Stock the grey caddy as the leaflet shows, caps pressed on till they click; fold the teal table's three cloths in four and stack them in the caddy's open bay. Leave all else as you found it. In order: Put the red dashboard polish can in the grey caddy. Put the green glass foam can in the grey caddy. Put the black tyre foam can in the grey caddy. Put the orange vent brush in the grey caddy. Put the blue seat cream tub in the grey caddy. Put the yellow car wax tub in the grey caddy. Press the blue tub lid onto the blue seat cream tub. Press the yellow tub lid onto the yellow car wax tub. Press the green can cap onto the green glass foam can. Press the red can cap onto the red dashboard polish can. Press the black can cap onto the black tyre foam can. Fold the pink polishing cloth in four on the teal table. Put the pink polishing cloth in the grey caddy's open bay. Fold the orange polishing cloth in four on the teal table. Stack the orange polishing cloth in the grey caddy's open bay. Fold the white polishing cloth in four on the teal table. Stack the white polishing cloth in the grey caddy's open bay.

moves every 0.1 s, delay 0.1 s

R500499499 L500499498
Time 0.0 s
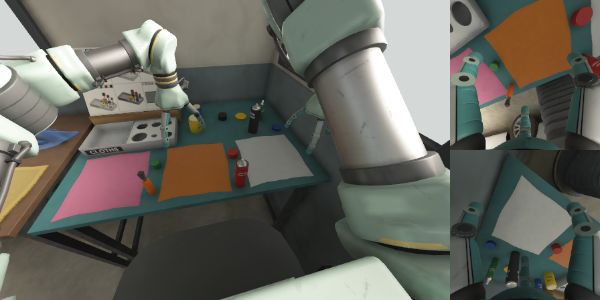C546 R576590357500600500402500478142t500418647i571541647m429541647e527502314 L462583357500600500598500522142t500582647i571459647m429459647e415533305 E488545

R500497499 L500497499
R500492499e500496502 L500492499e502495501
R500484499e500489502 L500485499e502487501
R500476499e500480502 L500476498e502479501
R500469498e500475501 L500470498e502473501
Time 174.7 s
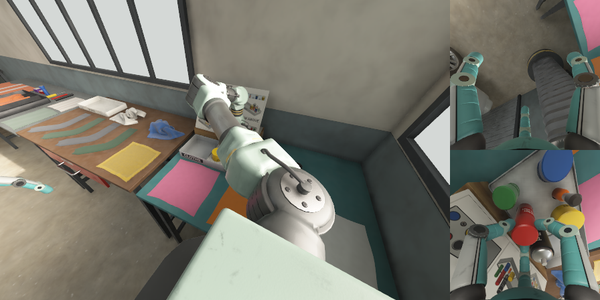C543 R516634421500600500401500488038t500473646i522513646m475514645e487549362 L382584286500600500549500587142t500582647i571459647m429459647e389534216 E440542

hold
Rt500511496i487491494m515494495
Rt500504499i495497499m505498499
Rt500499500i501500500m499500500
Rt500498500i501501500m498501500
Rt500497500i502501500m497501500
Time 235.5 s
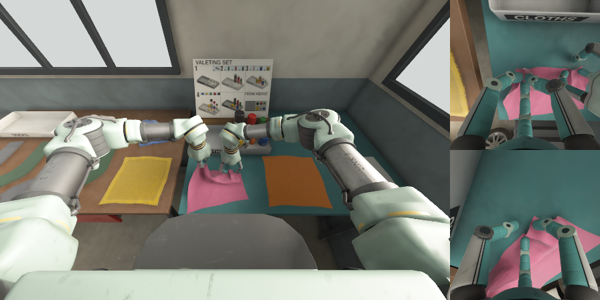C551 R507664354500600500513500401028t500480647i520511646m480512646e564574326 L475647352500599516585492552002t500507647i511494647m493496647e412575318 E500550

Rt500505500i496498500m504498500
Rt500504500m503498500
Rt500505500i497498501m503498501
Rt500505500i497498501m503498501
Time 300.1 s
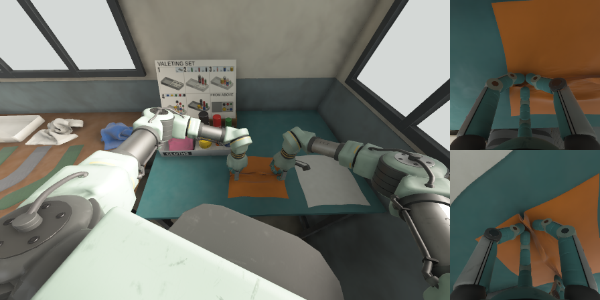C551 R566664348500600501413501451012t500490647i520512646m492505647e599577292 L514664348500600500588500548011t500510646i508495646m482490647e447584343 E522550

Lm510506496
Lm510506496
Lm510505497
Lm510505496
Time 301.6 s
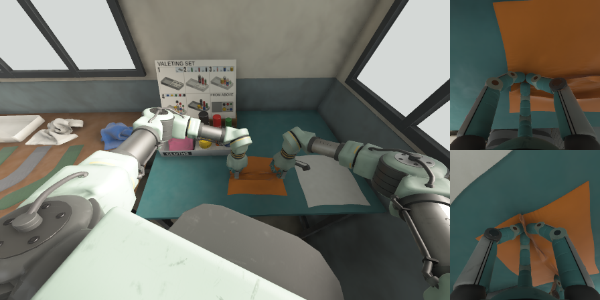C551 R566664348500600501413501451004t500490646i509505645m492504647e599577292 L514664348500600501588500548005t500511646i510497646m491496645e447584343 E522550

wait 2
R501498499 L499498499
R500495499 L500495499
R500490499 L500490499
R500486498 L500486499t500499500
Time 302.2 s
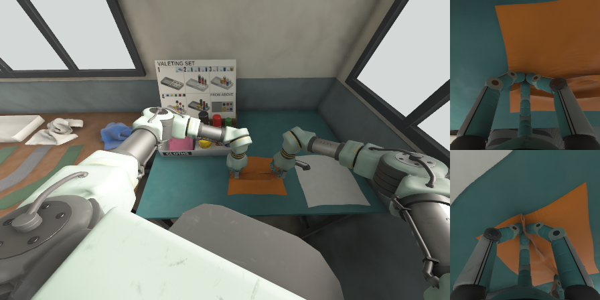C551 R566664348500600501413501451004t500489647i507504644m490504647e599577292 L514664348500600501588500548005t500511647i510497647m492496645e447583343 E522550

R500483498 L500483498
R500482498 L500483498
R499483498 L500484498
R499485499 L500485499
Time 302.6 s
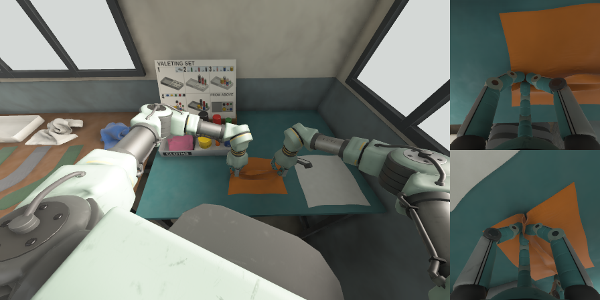C551 R566659348500600501413501451004t500489647i506504644m490504647e600574292 L514659348500600501588500548005t500511647i511497647m492496645e447581344 E522550

R499489499 L500489500
R500492499 L500491500
hold
hold
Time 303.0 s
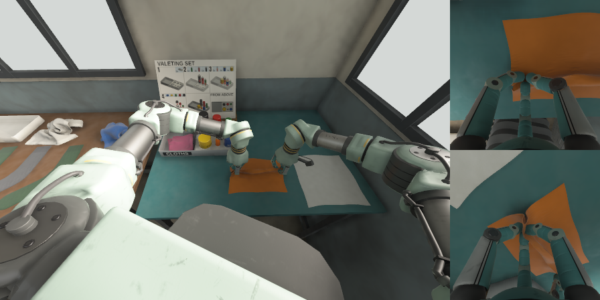C551 R565656348500600501413501451004t500489647i506504644m490504647e601571292 L514656348500600501588500548005t500511647i511497647m492496645e446579344 E522550

L500498498
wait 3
R500494499 L500495499
R499490500 L500490500
R499483501 L500484501
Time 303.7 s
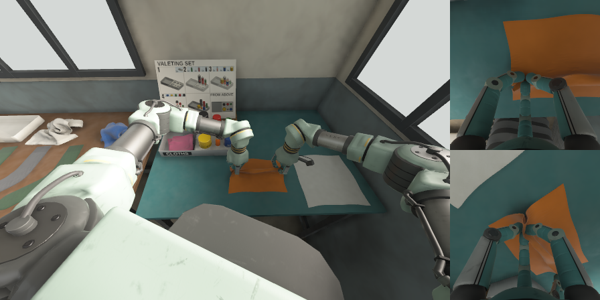C551 R566655348500600501413501451004t500489647i506504644m490504647e601571292 L514655348500600501588500548005t500511647i511497647m492496645e446578344 E522550

R499479502 L500480502
R500477502 L500477502
R500476503499500500500 L500475503
R500476504 L500476504499500500500
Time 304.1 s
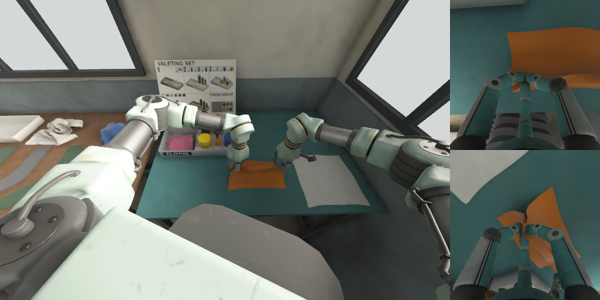C551 R565649349500600501413501451004t500489647i506504644m490504647e602567292 L514649349500600501588500548005t500511647i511497647m492496645e446575345 E522550

R499476506 L500476505
R499477508 L499478507
R499478510 L499478509
R500480512 L500480512
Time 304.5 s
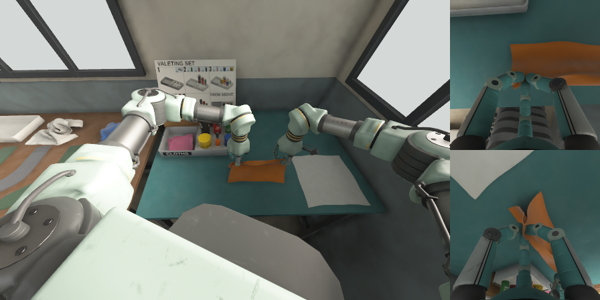C551 R565643351500600500413500451004t500489647i506504644m490504647e601562293 L514643351500600500588500548005t500511647i511497647m492496645e445570346 E522550

R500481514 L500481514
R500484513 L500483513
R499485512 L500485511
R499488509 L500488509
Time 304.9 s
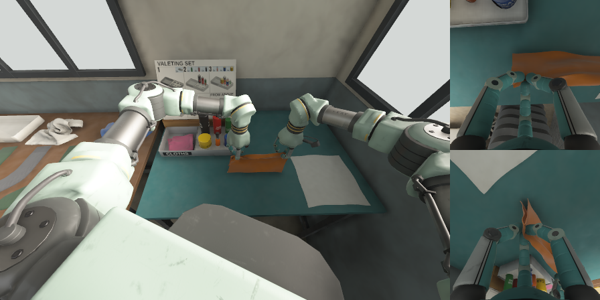C551 R565636356500600500413500451004t500489647i506504644m490504647e598559295 L514636356500600500588500548005t500511647i511497647m492496645e445566346 E522550

R500491506 L500491506
hold
R500497500
hold
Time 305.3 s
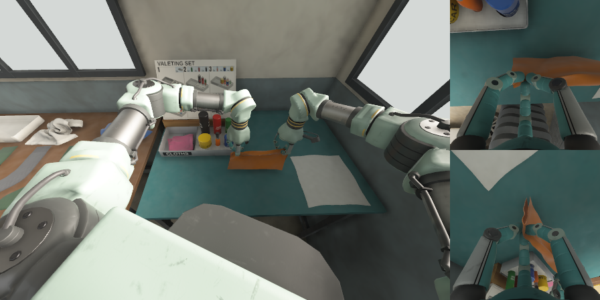C551 R565634359500600500413500451004t500489647i506504644m490504647e595558296 L514634358500600500588500548005t500511647i511497647m492496645e445564346 E522550

hold
L500498499
hold
hold
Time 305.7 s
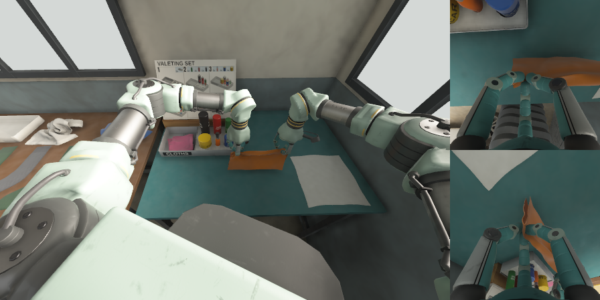C551 R565634359500600500413500451004t500489647i506504644m490504647e595558296 L514634358500600500588500548005t500511647i511497647m492496645e445564346 E522550

hold
hold
hold
hold
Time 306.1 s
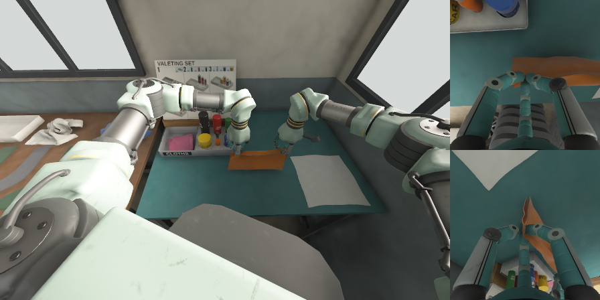C551 R565634359500600500413500451004t500489647i506504644m490504647e595558296 L514634358500600500588500548005t500511647i511497647m492496645e445563346 E522550

hold
R501501495 L500501495501500500500
R501503491501500500500 L501504491
R501507486502500500500 L501508486502500500500
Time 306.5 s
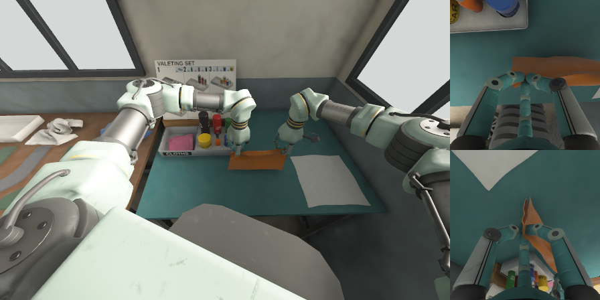C551 R565634358500600500413500451004t500489647i506504644m490504647e595558296 L514634358500600500588500548005t500511647i511497647m492496645e445564346 E522550

R501510482503500500500 L501510482503500501500
R501512480504500501500 L501511480503500501500
R501512479504500501500 L501512479504500500500
R501512479504500501500 L501512479504500500500
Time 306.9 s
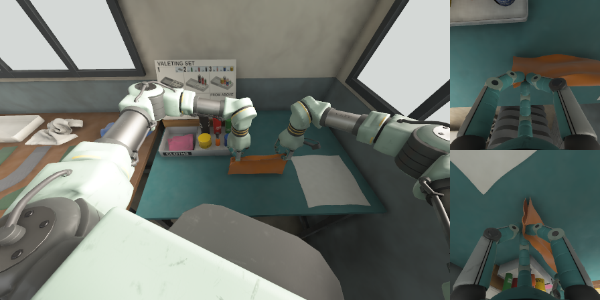C551 R565638353500600503413502451004t500489647i506504644m490504647e600559293 L514637353499600503587499548005t500511647i511497647m492496645e445566346 E522550

R501512478504500500500 L501512478504500500500
R501512478504500500500 L501512479504500500500
R501512478503500500500 L501512479504500500500
R501512479503500500500 L501512479504500500500
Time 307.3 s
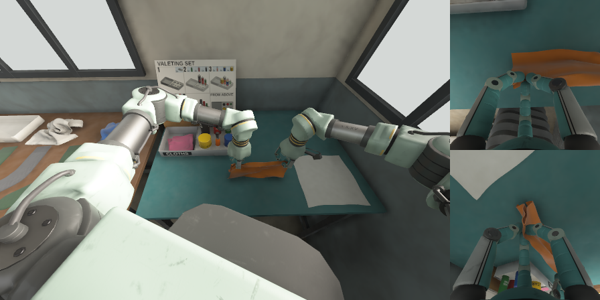C551 R566642347500600508413504451004t500489647i506504644m490504647e607562289 L515642346500600508588497548005t500511647i511497647m492496645e446569346 E522550

R501512479503500500500 L500512479503500500500
R501513479504500500500 L500513479503500500500
R501513479504500501500 L501513479503500500500
R501513479504500501500 L501513480504500500500
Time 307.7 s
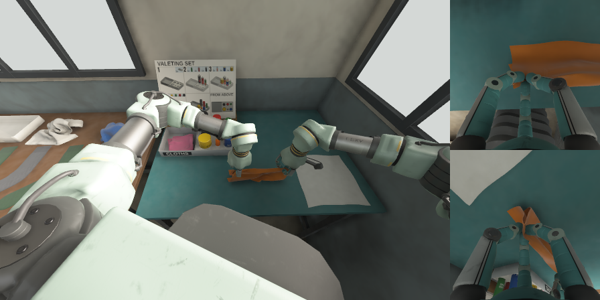C551 R566646341500599512413505451004t500489647i506504644m490504647e611564285 L515646340500599511587495548005t500511647i511497647m492496645e447572346 E522550

R501513480504500500500 L501513480504500501500
R501513480503500500500 L501513480504500501500
R500513480503500500500 L501513480504500500500
R500513480504500500500 L500514480504500500500
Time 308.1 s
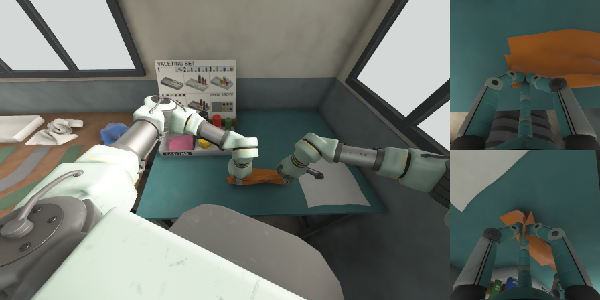C551 R567651335499599516413507452004t500489647i506504644m490504647e615568281 L515651334499599516588494548005t500511647i511497647m492496645e451575345 E522550

R500514480504500500500 L500514480504500500500
R500515481504500500500 L500514481504500500500
R501515482504500500500 L500514481504500500500
R501515484504500500500 L500514484503500500500
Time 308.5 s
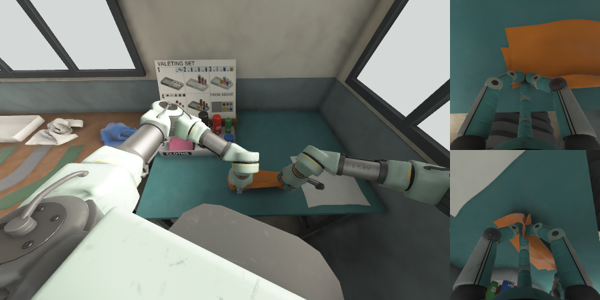C551 R567656329499598520413509452004t500489647i506504644m490504647e619572277 L516656328499598520588491548005t500511647i511497647m492496645e454579344 E522550

R500513486e505509492 L500513486503500500500e513506497
R500510490502500500500e503507494 L500510490e512500499
R499507493502500500500e501504497 L500507493502500500500e511497500
L499504496
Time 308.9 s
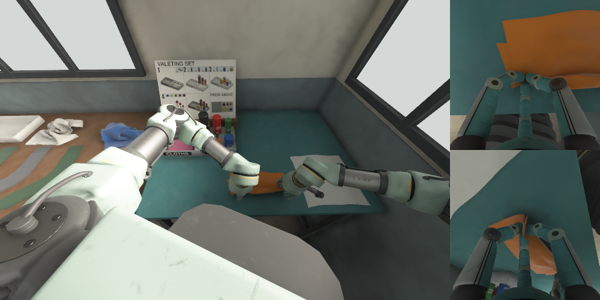C551 R567661325499597523413510452004t500489647i506504644m490504647e620575274 L516660324499597523588490547005t500511647i511497647m492496645e458582344 E522550

hold
hold
hold
hold
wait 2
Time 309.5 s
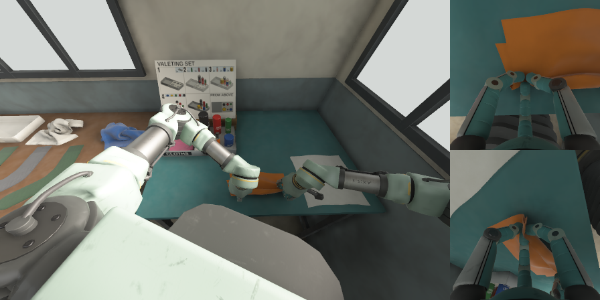C551 R567661325499597524413511452004t500489647i506504644m490504647e621576274 L516661324499597524588490547005t500511647i511497647m492496645e460581344 E522550

L498499500
hold
hold
L499499499
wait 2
R499493504499500500500 L499494504499500500500
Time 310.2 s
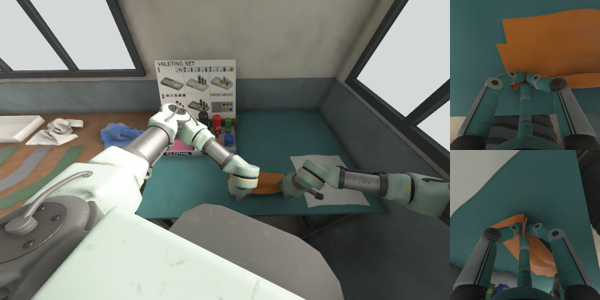C551 R567661325499597524413511453004t500489647i506504644m490504647e621576274 L515661324499597524588490547005t500511647i511497647m492496645e459581344 E522550

R499488510497500500500 L499489510498500500500
R498480518495500500500 L499481518496500500500
R498476523494500500500 L499476523494500500500
R497473526493500500500 L498472526493500500500
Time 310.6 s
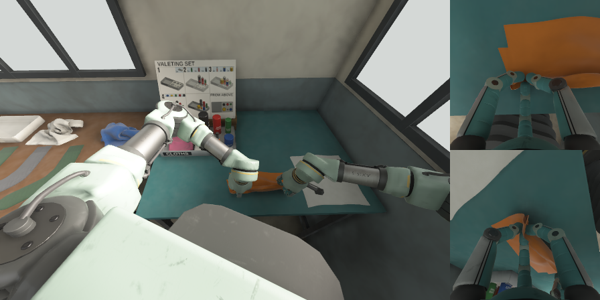C551 R567658328499598521413509452004t500489647i506504644m490504647e620574276 L515658328499598521588491547005t500511647i511497647m492496645e457579344 E522550

R498471528493500500500 L498471528493500499500
R497471529493500499500 L498472529493500499500
R498472530493500499500 L498473529493500499500
R497473530493500499500 L498474530493500500500
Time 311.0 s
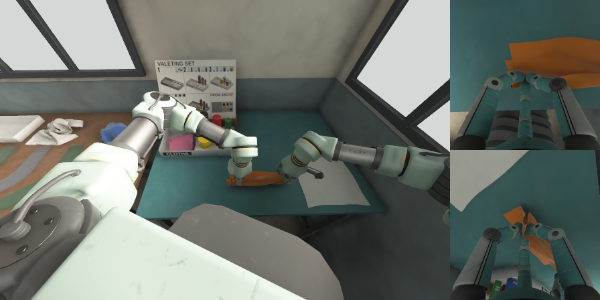C551 R566649337499599513413506452004t500489647i506504644m490504647e615567282 L515649336499599513587494548005t500511647i511497647m492496645e451572346 E522550

R498475531493500500500 L498475531493500500500
R497475532493500500500 L499476532493500500500
R498477532493500500500 L498477532492500499500
R498479533495500499500 L498480534494500499500
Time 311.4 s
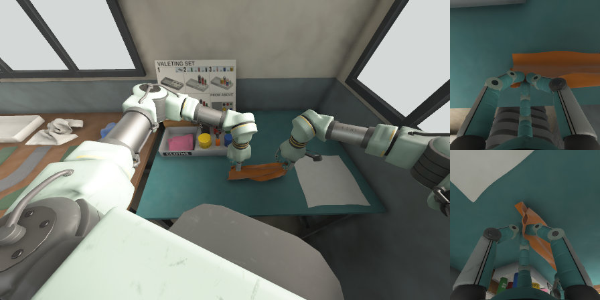C551 R566642347500600505413502451004t500489647i506504644m490504647e607562289 L514642346499600505587498548005t500511647i511497647m492496645e447567346 E522550

R498483533496500500500 L498483534496500499500
R498488532 L498488532
R498492528 L499492529
R499495522 L499495522
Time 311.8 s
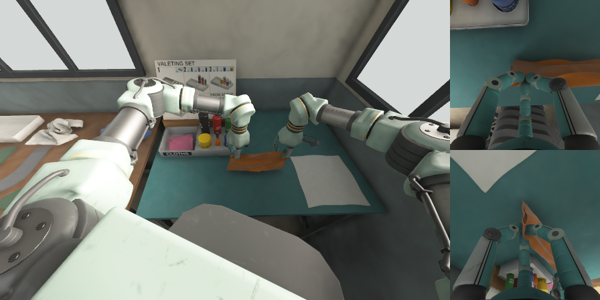C551 R565637358500600500413500451004t500489647i506504644m490504647e597559296 L514637357500600500587500548005t500511647i511497647m492496645e446563346 E522550

R499497515 L500497516
R500498508
L500498503
hold
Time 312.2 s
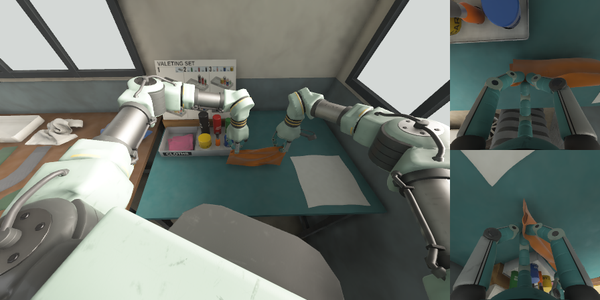C551 R565636364500600500413500451004t500489647i506504644m490504647e590560299 L514636363500600500587500548005t500511647i511497647m492496645e446562346 E522550

hold
hold
hold
hold
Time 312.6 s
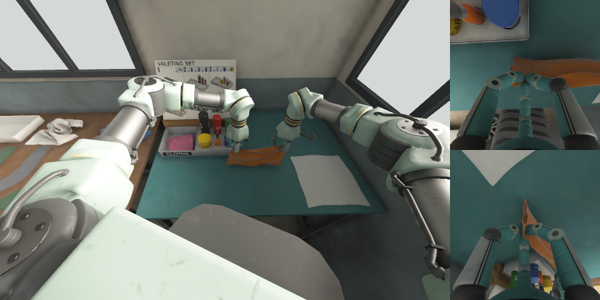C551 R565636364500600500413500451004t500489647i506504644m490504647e589560299 L514636363500600500587500548005t500511647i511497647m492496645e446562347 E522550

R501499497
L501499498
hold
hold
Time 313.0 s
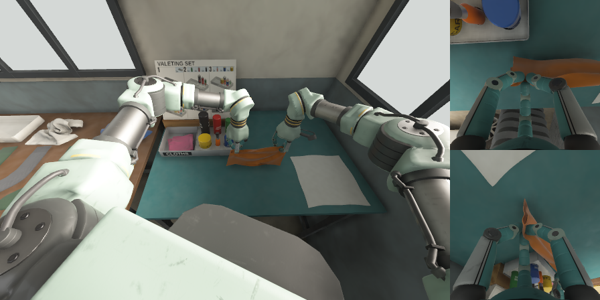C551 R565636364500600500413500451004t500489647i506504644m490504647e590560299 L514636363500600500587500548005t500511647i511497647m492496645e446562346 E522550

hold
hold
hold
hold
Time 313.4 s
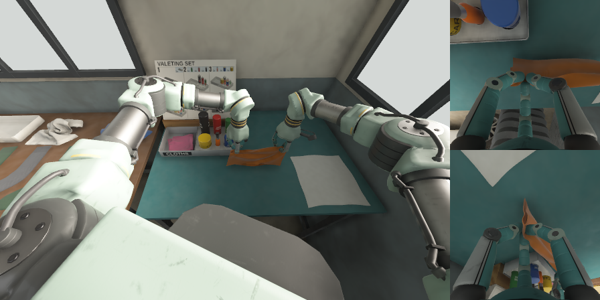C551 R565636364500600500413500451004t500489647i506504644m490504647e590560299 L514636363500600500587500548005t500511647i511497647m492496645e447562346 E522550

hold
R500501496 L500501497
R500504494 L500504495
R501507491 L500507491
R501508488 L500508488
R501507484501499500500 L501506485
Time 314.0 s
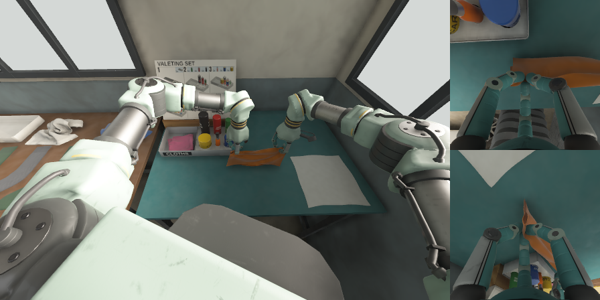C551 R565637363500600500413500451004t500489647i506504644m490504647e591561298 L514638362500600500587500548005t500511647i511497647m492496645e447563346 E522550

R501505482 L501504483501500500500
R502503481502500500500 L501502481
R501501480 L501501480502500501500
R501501480 L501501480
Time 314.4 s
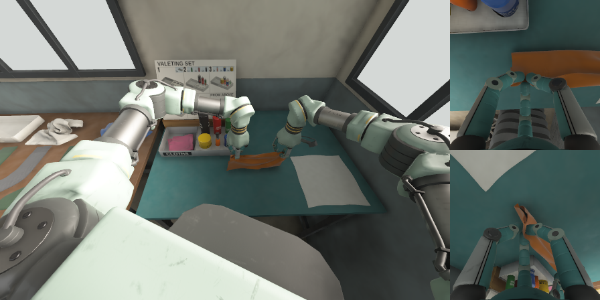C551 R565640358500600501413500451004t500489647i506504644m490504647e596561296 L514640357500600501587499548005t500511647i511497647m492496645e446564346 E522550

R501501480501500500500 L501501480502500500500
R501502481502500500500 L501502481502500500500
R501502481 L501502481
R501503481502500500500 L501503481502500500500
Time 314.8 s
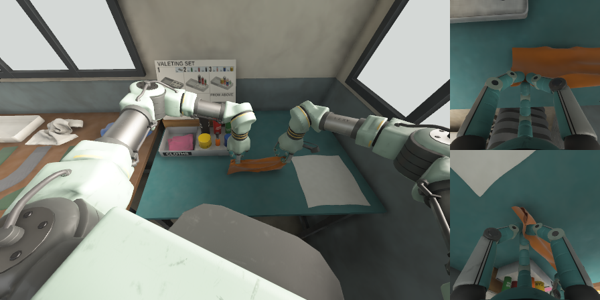C551 R566641352500600503413501451004t500489647i506504644m490504647e601561293 L514641352500600503587499548005t500511647i511497647m492496645e446565346 E522550

R501503481502500500500 L501503481502500500500
R501504482 L500504483502500500500
R500503485502500501500 L500503485502500500500
R500502488 L500502489
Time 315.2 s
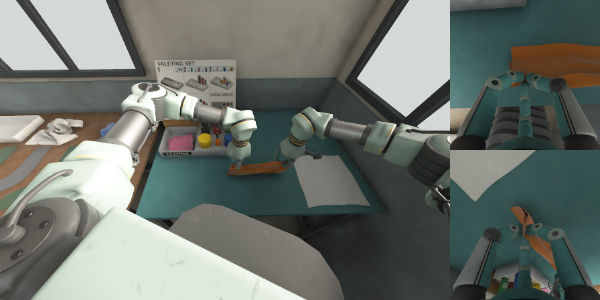C551 R566642347500600505413503451004t500489647i506504644m490504647e606561289 L515642346500600505587498548005t500511647i511497647m492496645e447566346 E522550

R500501491 L500501492
R500500494501500500500 L500500495
L500500497
hold
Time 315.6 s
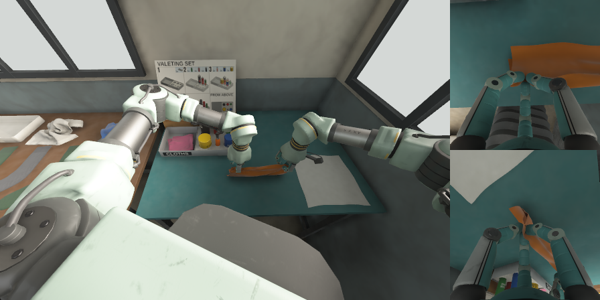C551 R566643344499600506413502451004t500489647i506504644m490504647e609562288 L515643343500600506587497548005t500511647i511497647m492496645e447567346 E522550

hold
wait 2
L500498499501500500500
hold
R499498500
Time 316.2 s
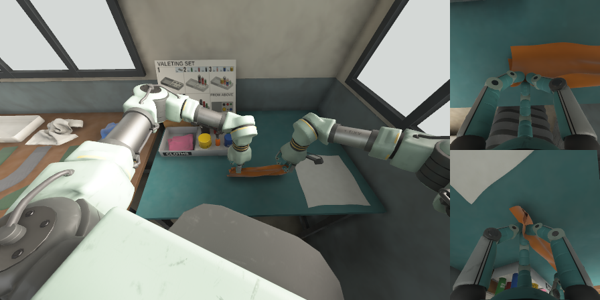C551 R566643344499600507413503451004t500489647i506504644m490504647e609562287 L515643343500600506587497548005t500511647i511497647m492496645e447567346 E522550

hold
hold
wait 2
R500497495 L500497495
R501495491 L500495491499500500500
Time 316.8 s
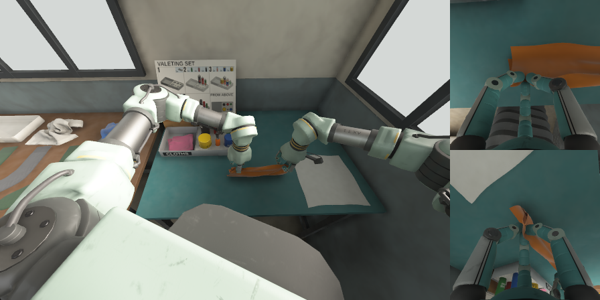C551 R566643344499600507413503451004t500489647i506504644m490504647e609562288 L515643343500600507587497548005t500511647i511497647m492496645e447567346 E522550

R501491485499500500500 L500491485
R501489481498500500500 L500489481498500500500
R501487478 L501487479
R501487478498500500500 L501487478498500500500
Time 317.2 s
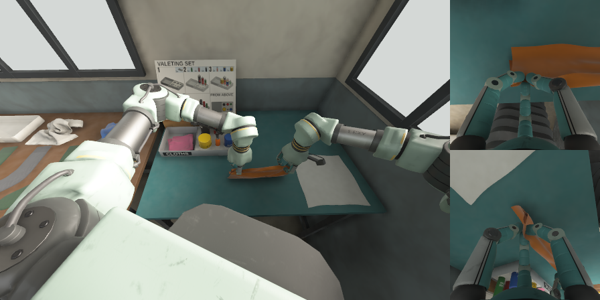C551 R566642341499600507413503451004t500489647i506504644m490504647e611560286 L515642340500600506587497548005t500511647i511497647m492496645e447566346 E522550

R501487478498500500500 L501487478498500500500
R501488478497500500500 L501488478497500500500
R501488477497500499500 L501488478
R501488478497500499500 L500488478497500500500
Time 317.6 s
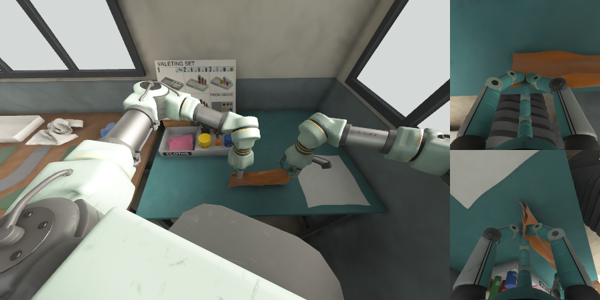C551 R567637334499600504413501451004t500489647i506504644m490504647e614558283 L515637333500600504587498548005t500511647i511497647m492496645e448565347 E522550

R500489480 L500489479
R500491482498500500500 L500491482498500500500
R500493486498500500500 L500493486
R500494489 L500494490499500500500
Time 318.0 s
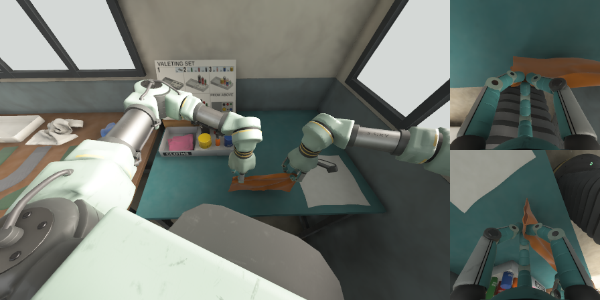C551 R567634328500600502413501451004t500489647i506504644m490504647e617555281 L516635327500600501588499548005t500511647i511497647m492496645e450564347 E522550

L500496494
L500497496499500500500
hold
hold
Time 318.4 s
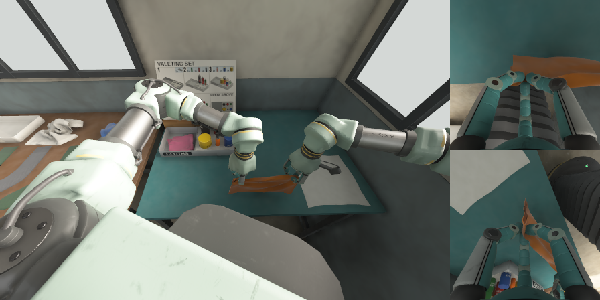C551 R567633325500600500413500451004t500489647i506504644m490504647e618554280 L516633324500600500588500548005t500511647i511497647m492496645e450564347 E522550

hold
hold
hold
hold
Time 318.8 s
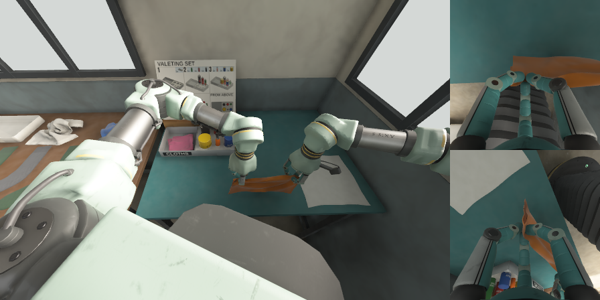C551 R567633325500600500413500451004t500489647i506504644m490504647e618554280 L516633324500600500587500548005t500511647i511497647m492496645e450564347 E522550

hold
hold
R500502501 L499502501
R500505503 L499506504
R499509508 L499510508
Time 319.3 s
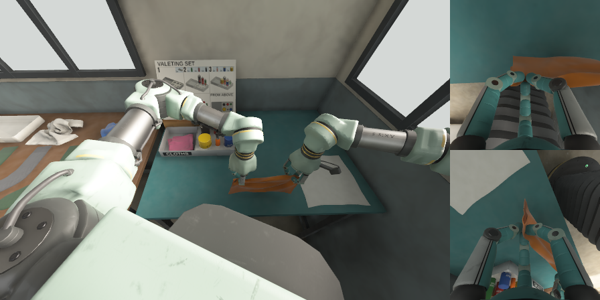C551 R567633325500600500413500451004t500489647i506504644m490504647e618554280 L516633324500600500587500548005t500511647i511497647m492496645e450564347 E522550

R499511511 L499511512
R498511515 L498511515
R498510517 L498509518
R498508518 L498508518
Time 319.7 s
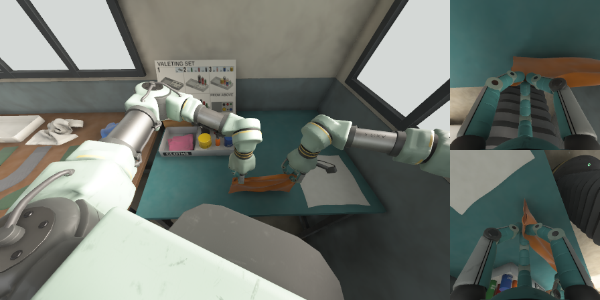C551 R567637328500600500413500451004t500489647i506504644m490504647e616557282 L516637328500600499587501549005t500511647i511497647m492496645e449566347 E522550

R498507519 L499507519
R499507518 L499508518
R499508518 L499508518
R499509517 L499509517
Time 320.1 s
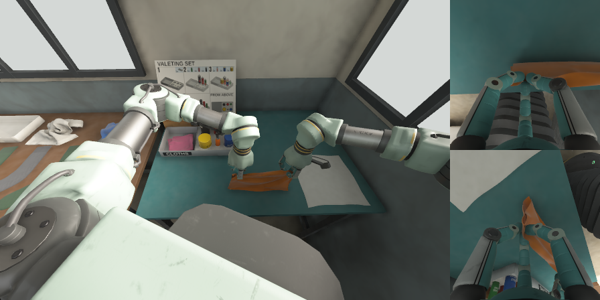C551 R567640335500600500413500451004t500489647i506504644m490504647e612559285 L515640334500600499587500548005t500511647i511497647m492496645e448567346 E522550

R499509517 L499510517
R498510517 L499511517
R499511516 L499512516
R498513516 L498512516501500500500
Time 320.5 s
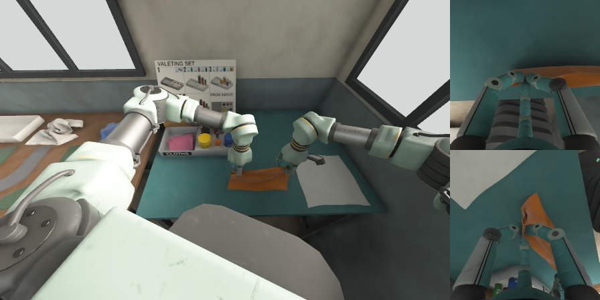C551 R566643341500600500413500451004t500489647i506504644m490504647e608561288 L515643340500600499587500548005t500511647i511497647m492496645e447568346 E522550

R499513515501500500500 L499513515
R499513514 L499513515
R499514514 L499514514
R499514514 L499514514
